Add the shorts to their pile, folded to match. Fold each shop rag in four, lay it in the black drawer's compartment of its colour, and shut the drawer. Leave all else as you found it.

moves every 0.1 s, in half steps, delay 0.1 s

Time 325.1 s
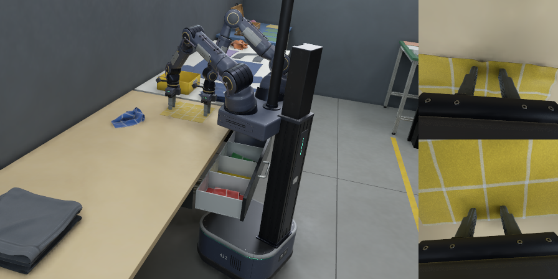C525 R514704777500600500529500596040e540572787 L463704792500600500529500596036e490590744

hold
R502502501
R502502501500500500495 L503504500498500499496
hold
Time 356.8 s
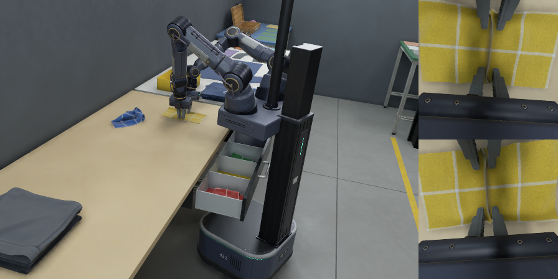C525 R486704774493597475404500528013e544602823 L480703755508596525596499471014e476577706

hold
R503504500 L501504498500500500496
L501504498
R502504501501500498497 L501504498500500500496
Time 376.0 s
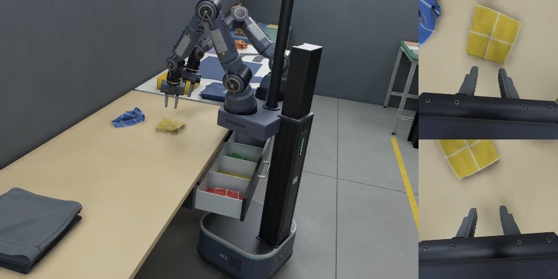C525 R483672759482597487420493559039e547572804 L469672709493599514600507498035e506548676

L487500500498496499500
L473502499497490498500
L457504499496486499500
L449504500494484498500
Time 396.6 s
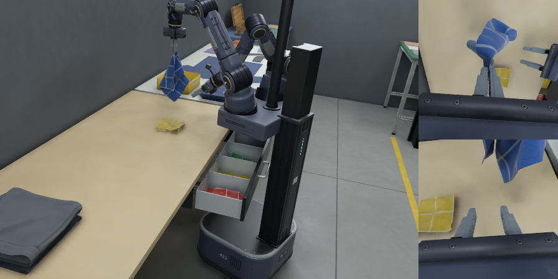C525 R493672765425562522528500596042e563570717 L464621779500600500596500471003e503553712

R475486503502510507500
R475486503502512507497
R475486503502512507500
R476486501502510507500
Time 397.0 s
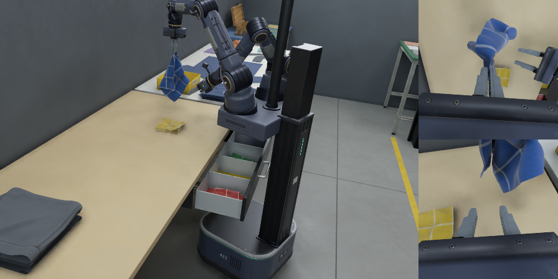C525 R488670765424559528535499594039e564573713 L464621779500600500596500471003e503553712

R486490502502506504500
Re498494506
R502498501500502500500e492486517
R492494504500504503500e495498503
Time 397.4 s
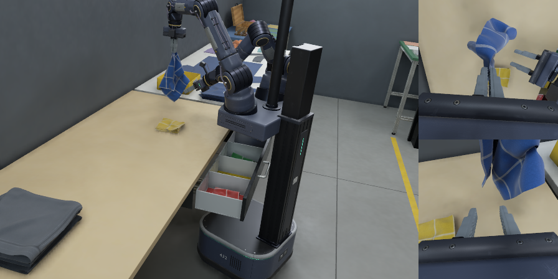C525 R484668765424557532539499592039e565575711 L464621779500600500596500471003e503553712

R483490502502508504500e503514487
R487490500e502510491
R496494499e495496506
R499498502502502501497e490488515
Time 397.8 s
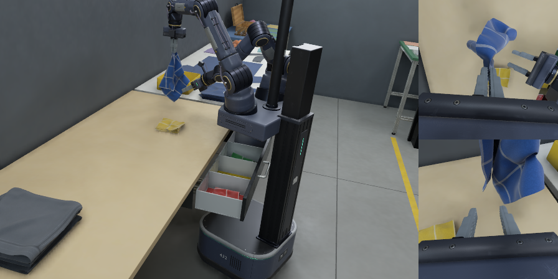C525 R482666766425555536543499590039e565575711 L464621779500600500596500471003e503553712

R492494504500504503500e496504502
R483490502502508504500e504518482
R487490500502506504500e503514487
Re496498505
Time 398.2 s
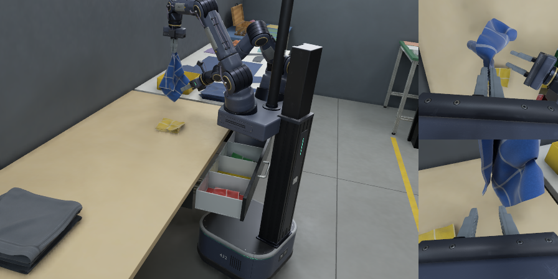C525 R479665766425554539545499589036e565576710 L464621779500600500596500471003e503553712

R502498501e492488514
R492494504500504503500e497504498
R482488504502510504497e503526477
R476490504503510505500e504538470
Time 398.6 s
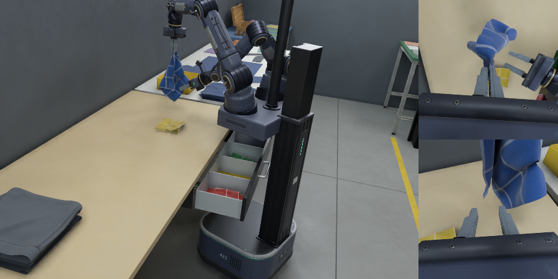C525 R477665767425552541548499588036e564578709 L464621779500600500596500471003e503553712

R476492504501508506500e499538476
R477502510500506503500e486528492
R474508513e475518506
R475514516e468512515
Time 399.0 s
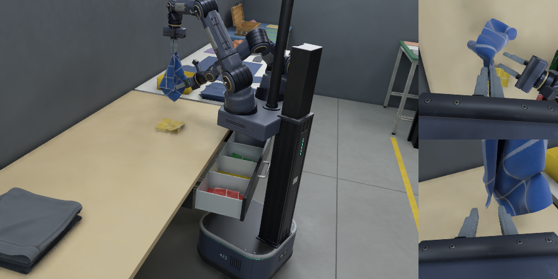C525 R472664768427550546553500585033e562584706 L464621779500600500596500471003e503553712

R478516515e468510518
R479514514e471508518
R482512514e472510516
R484510510e477508513
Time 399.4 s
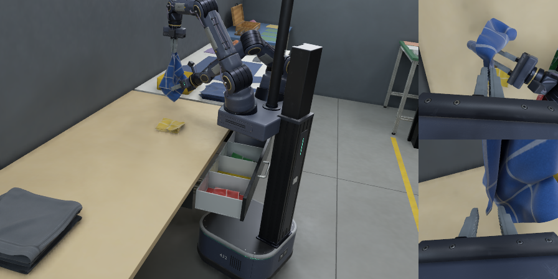C525 R466667771427550546553500585033e556586709 L464621779500600500596500471003e503553712

R489508507e484506510
R496504505e489504507
R500500503e495502503
Re499500502
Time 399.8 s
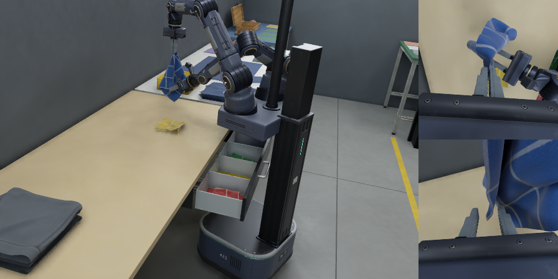C525 R464669772427550546553500585033e554587711 L464621779500600500596500471003e503553712

hold
hold
hold
hold
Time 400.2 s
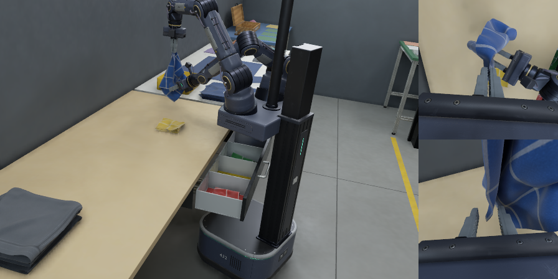C525 R464669772427550546553500585033e554587711 L464621779500600500596500471003e503553712

R502498501500498500489
R500500503499498502467
hold
hold
hold
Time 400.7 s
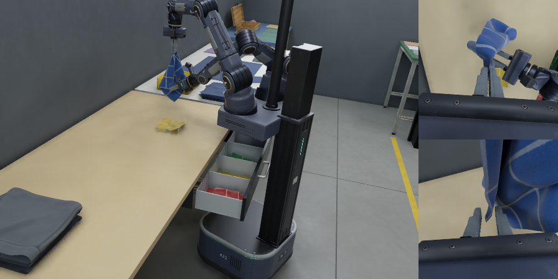C525 R464669773426550545552500585008e553586712 L464621779500600500596500471003e503553712

hold
hold
hold
hold
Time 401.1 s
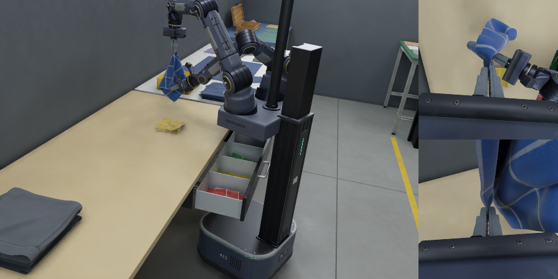C525 R464669773426550545552500585001e553586712 L464621779500600500596500471003e503553712

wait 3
R511494506498498496500 L505498507
R520492511496498492500 L506498515
R529488515494496488500 L508498522
R536486519492496484500 L509500525
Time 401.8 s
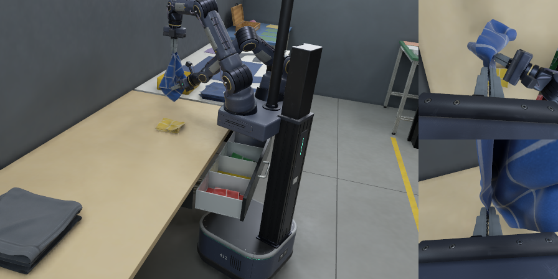C525 R465668773427552544551500586001e553582716 L464621780500600500596500471003e503553713

R541484519491494483500 L509500527
R542484521491496483500 L509500530
R542484521489496481500 L509498530
R542482521489496481500 L509500530501500498500
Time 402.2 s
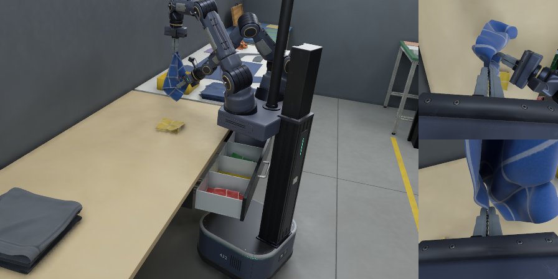C525 R473666777432563538548499588001e554568728 L465621786500600500596500471003e502555717

R542482521489494481500 L509500530
R542484521489494481500 L510502529
R542482521491496483500 L509504527
R541480522492496481500 L509506527
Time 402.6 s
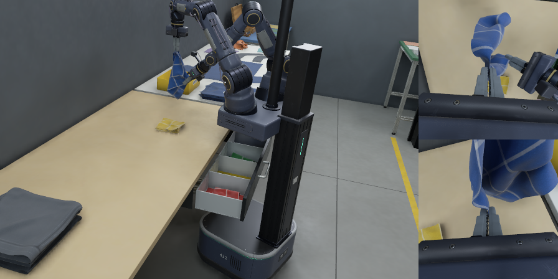C525 R482662782441575529545500589001e560555744 L467621793501600500596499471003e502559724

R538478523492496481500 L509506527
R535478523491496480500 L509506527
R535478523491494480500 L508506529
R533478523492494481500 L509506527
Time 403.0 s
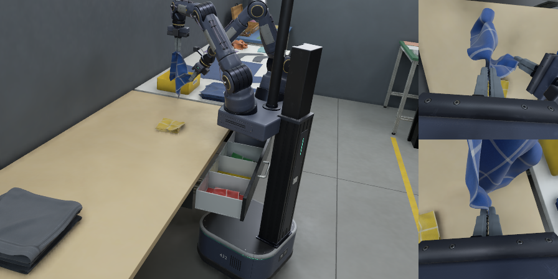C525 R489658786450583524542499591001e565550750 L468623798501600500596499471003e502561728

R534478522492496481500 L509506527
R537478521492496481500 L507506526
R538476523492496481500 L506506528
R535476523492496481500 L509506527
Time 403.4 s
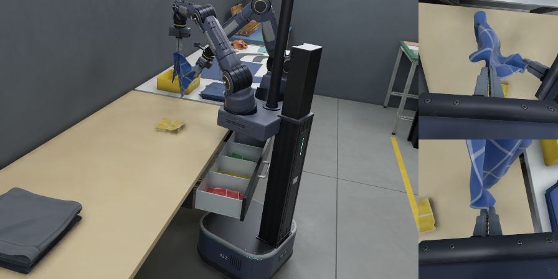C525 R496654791461591517539499592001e570546758 L469624804501600500596499471003e502565733

R534478522492496481500 L509508527
R535478523492494481500 L507510526
R534478522492494481500 L507512523
R532478520493496479500 L508512522
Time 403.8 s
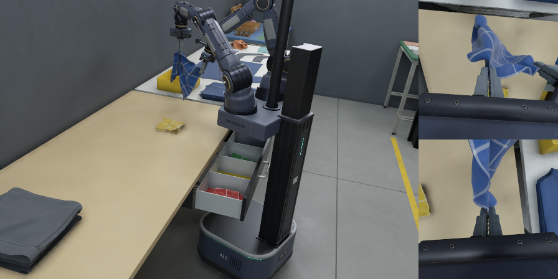C525 R503650796473596510536500593001e574544764 L470626810501600500596499471003e503569739

R531480522493496479500 L509514525
R528482522493498479500 L507514523
R527482524493498479500 L507514523
R527482524493496479500 L508514522
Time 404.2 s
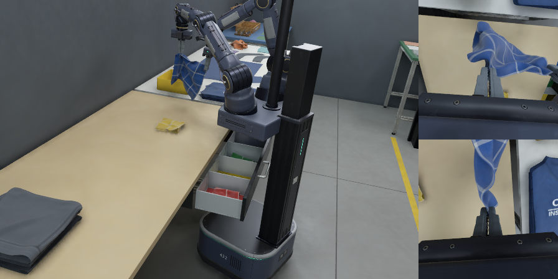C525 R509646801487599505533500594001e574544768 L471629815501600500596499471003e504574744

R527482524493496479500 L507514523
R528482522493496479500 L507516523
R528482522493496479500 L507516523
R527482521495496481500 L508514522
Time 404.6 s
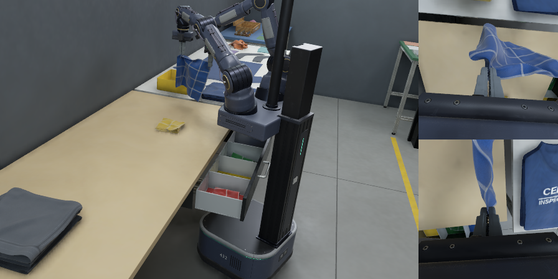C525 R514642806502600500531500595001e572544772 L472633820501600500596499471003e504580749

R525482520494496482500 L508514519
R524484519495498483500 L506512518
R519486515496498486500 L504510514
R514488511497498490500 L504508508
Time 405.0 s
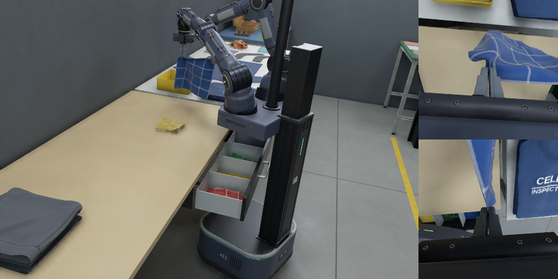C525 R519639811515599495529500596001e570546775 L474636825501600500596499471003e506587754

R509494505498498493500
hold
hold
hold
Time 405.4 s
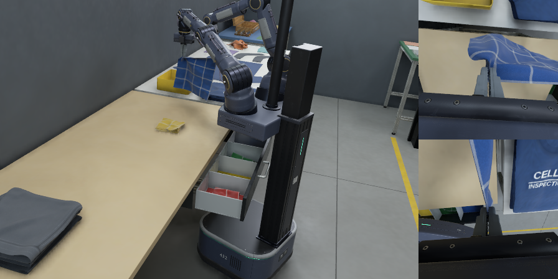C525 R521637813520598494528500596001e568547776 L474637827501600500596499471003e506590756

hold
hold
hold
hold
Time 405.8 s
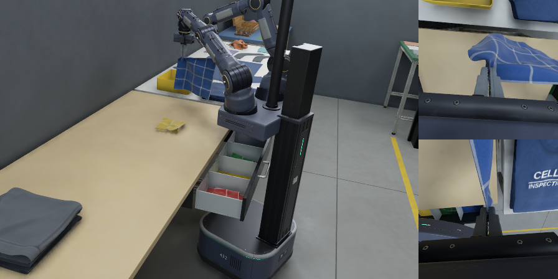C525 R521637812520598494528500596001e568547776 L474637826501600500596499471003e506590756

hold
hold
hold
hold
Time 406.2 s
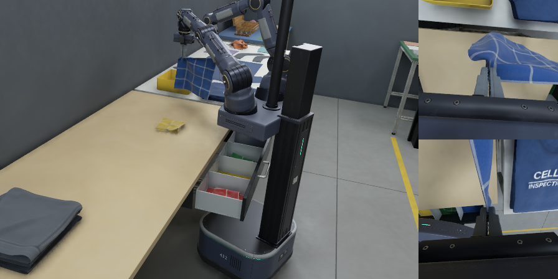C525 R521637812520598494528500596001e568547776 L474637826501600500596499471003e506590756

hold
hold
hold
hold
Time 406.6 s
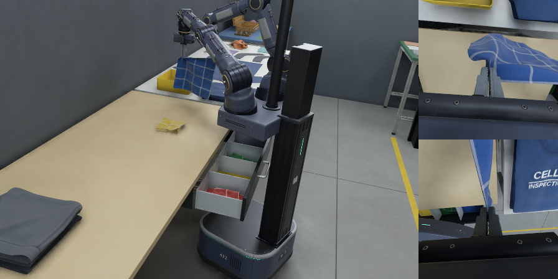C525 R521637812520598494528500596001e568547776 L474637826501600500596499471003e506590756

hold
hold
hold
hold
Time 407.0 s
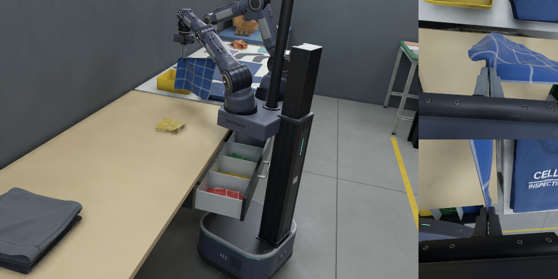C525 R521637812520598494528500596001e568547776 L474637826501600500596499471003e506590756

hold
hold
hold
hold
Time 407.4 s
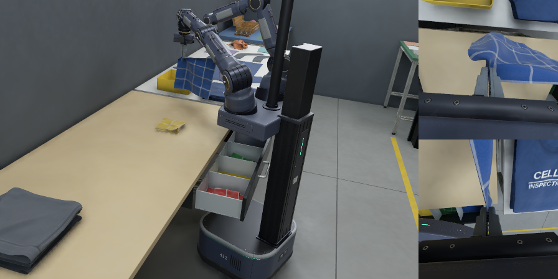C525 R521637812520598494528500596001e568547776 L474637826501600500596499471003e506590756

hold
hold
hold
hold
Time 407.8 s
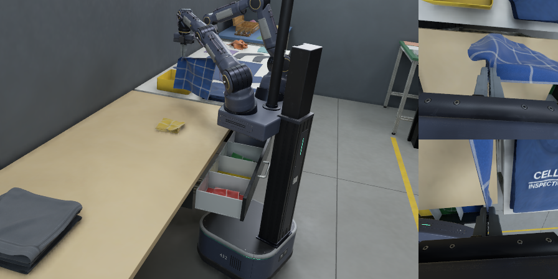C525 R521637812520598494528500596001e568547776 L474637826501600500596499471003e506590756

hold
hold
L501498498
hold
hold
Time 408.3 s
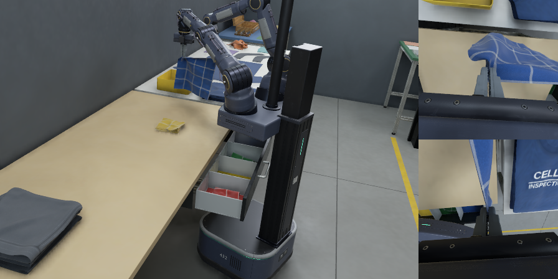C525 R521637812520598494528500596001e568547776 L474637827501600500596499471003e506591756

Le489502494
hold
Le487508494
hold
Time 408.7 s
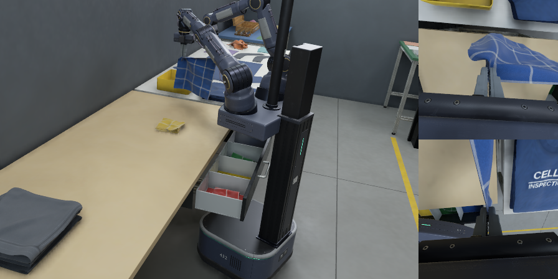C525 R521637813520598494528500596001e568546776 L474637827501600500596499471003e505591756

R503502492503500500500 L503504492
R504506485 L502510484500500503500
R503512477506500499500 L504514475
R504518472507500498500 L504518470
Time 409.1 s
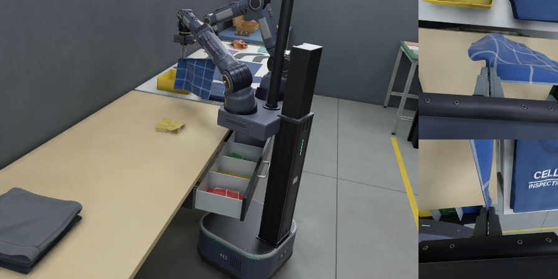C525 R521638811520598495528499596001e568546775 L474638826500600500596500471003e502588753

R505520468508500499500 L505522468
R505520468508500499500e494504469 L503524467e473478463
R502522468508500499500 L500524467
R498524468508500496500 L498524468
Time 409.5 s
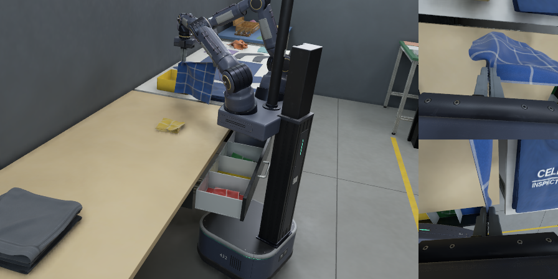C525 R522643805521598501528493596001e567547768 L475643819500600500596500472003e496580743

R495524468508500496500 L495524468
R494524469510500497500 L492524468
R495522471508500499500 L492524468
R495524471507500498500 L492524471
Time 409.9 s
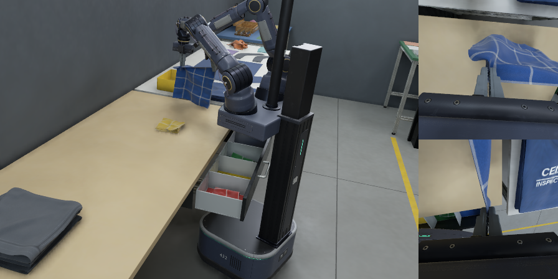C525 R520648799523597507528486595001e564549762 L473648813500600500596500472003e493577737

R492524471507500498500 L492526471
R492526471507500498500 L491526470
R494526472507500498500 L492526468
R495526471506500499500 L494526469
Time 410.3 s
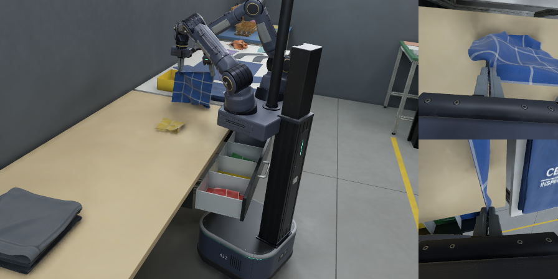C525 R518654793525596512528481594001e560551757 L471654807500600500596500472003e490576732

R495526471506500499500 L494526472
R495526473506500499500 L494526472
R495528473506500499500 L494526472
R494528472504500498500 L492526471
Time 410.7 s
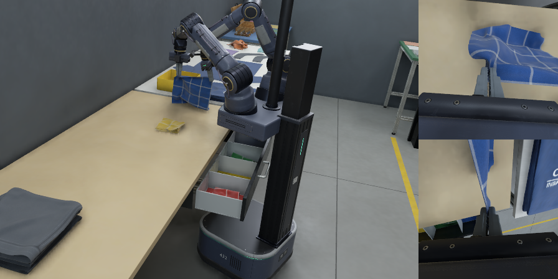C525 R517658788526595515528478593001e558554753 L470659802500600500596500472003e488575729

R494526472504500498500 L492526471
R494526472506500499500e482524468 L492528471
R495526473506500499500 L494526472
R494526472506500499500 L492526471
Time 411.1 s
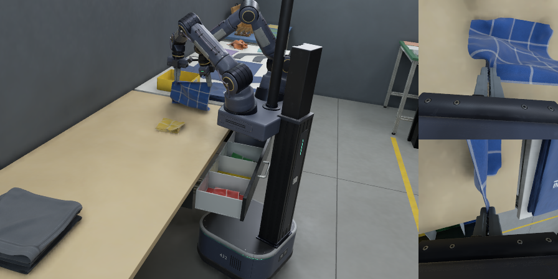C525 R516664783527595518528474593001e555558748 L468665796500600500596500472003e486575726

R494526472506500499500 L492526471
R494528472506500499500 L494526472
R497528472504498498500 L494526472
R495526473504500498500 L493526474
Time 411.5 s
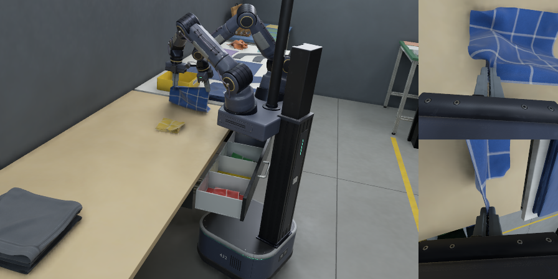C525 R514670777528594522528470591001e552563742 L467671790500600500596500472003e484575723

R495526473506500499500 L494526472
R495526473506500499500 L494526472
R495526473506500499500 L494526472
R495526473505500497500 L494528472
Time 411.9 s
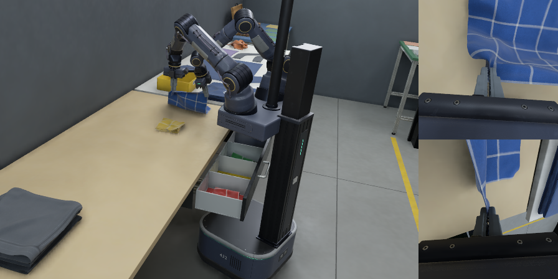C525 R512676772528592526527467590001e549567737 L465676785500600500596500472003e482575720

R494526472504500498500 L494526472
R494526472506500499500 L494526472
R495526473506500499500 L492526471
R495528473506500499500 L492528471
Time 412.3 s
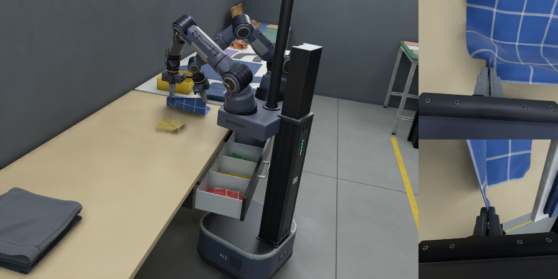C525 R510682765530591529526462589001e546575731 L463683778500600500596500472003e480577717

R494528475504500498500 L494526472
R495526473504500498500 L494526475
R495526473506500499500 L493526474
R495526473506500499500 L494526472
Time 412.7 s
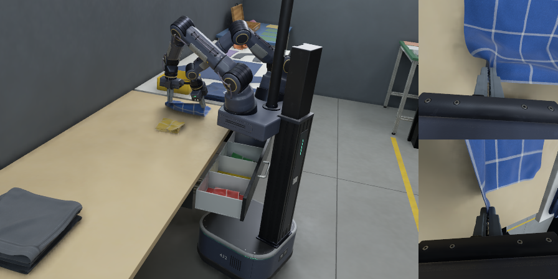C525 R509687761531589532526460588001e545580728 L462688773500600500596500472003e478578716

R495526473506500499500 L494526469
R495526473504500498500e494538475 L494524475
R495526473504500498500e496538476 L494526475
R494526475506500499500e495536481 L494526472
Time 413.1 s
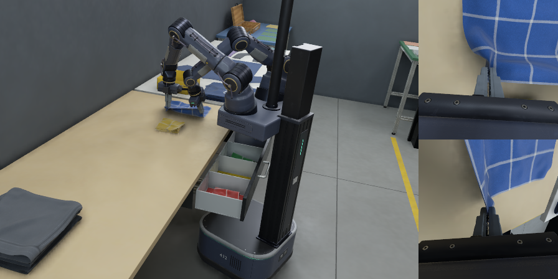C525 R507693755532588535526456586001e544586723 L460694767500600500596500472003e476580714

R494526472506500499500 L492528471
R494524472506500499500 L494526472
R495520473504500498500 L494524475
R497516475504500498500 L495520478
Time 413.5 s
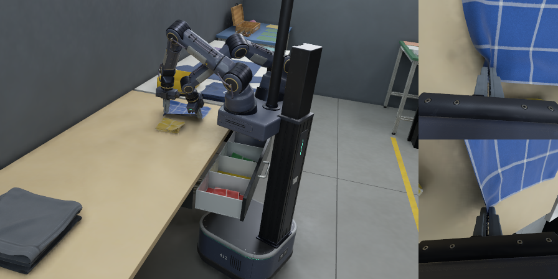C525 R506699749533586539525452584001e543594719 L458700761500600500596500472003e474582712

R497514478 L495516481e488514486
R498510483503500500500 L497512485e488514486
R500506490 L499506492e491510488
L501502498e495506496
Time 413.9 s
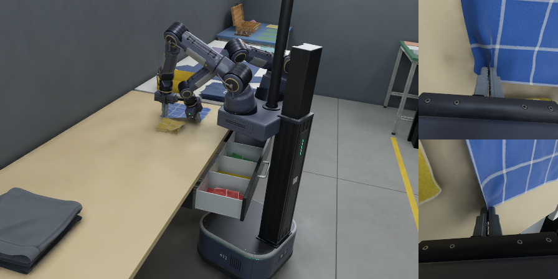C525 R504702745534585541525450583001e542599717 L457704757500600500596500472003e472584709

Le498502499
hold
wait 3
L503500500
L501502498500500500505
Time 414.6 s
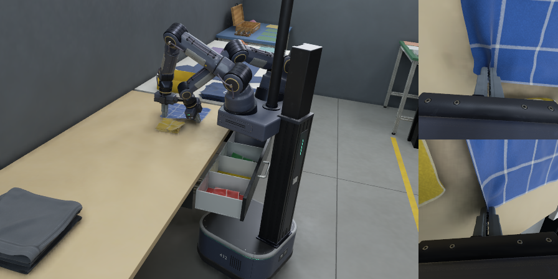C525 R504702744534585541525450583001e542599717 L457704757500600500596500472003e472585709

L500500500
L498498503499500502508
L496498502
L498500503500500500505
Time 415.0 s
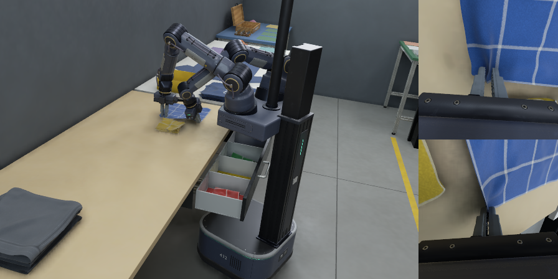C525 R504702744534585541525450583001e542599717 L456704757500600500596500472011e472585709

L496500502
L496500502500500500506
L496500502
L499502502502500501505
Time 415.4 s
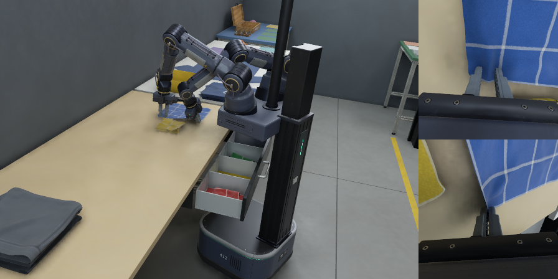C525 R504702744534585541525450583001e542599717 L455704757500600500596500472022e471586709

L498500503
L496500502500500500505
L496500502
L496500502
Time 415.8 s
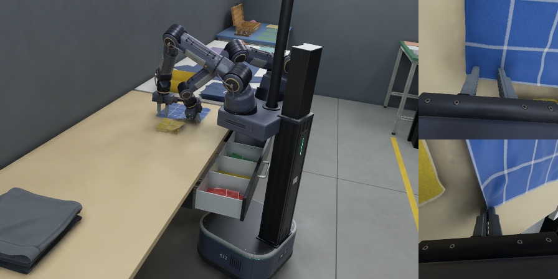C525 R504702744534585541525450583001e542599717 L454704758500600500596500472031e471586709

hold
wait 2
R503498500500500500514
hold
hold
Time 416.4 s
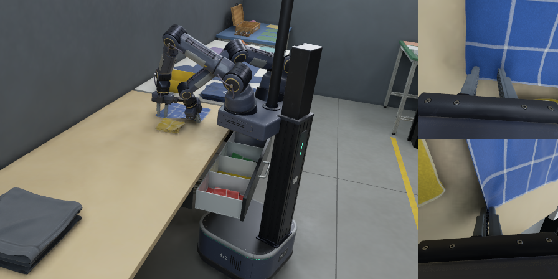C525 R504702744534585541525450583001e542599717 L453704758500600500596500472031e471587709

hold
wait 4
R500494497 L503486500500496500503
R497488495500500500503 L503470502500492500505
R493480492 L503458505500488500500
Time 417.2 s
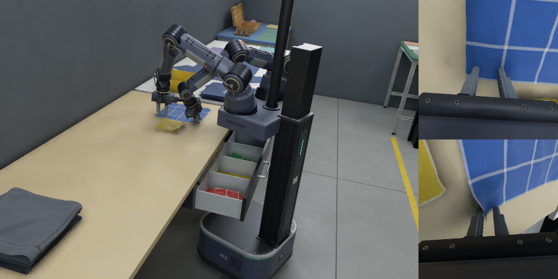C525 R504701744534585541524450583015e542599717 L453703758500600500596500473032e472585708

R495476491 L507456508500484500500e504484485
R495474491 L506464512500480500500e498494483
R496476492 L504476514500476500500e494504488
R497478498498500503500 L504480518500474500500e495506496
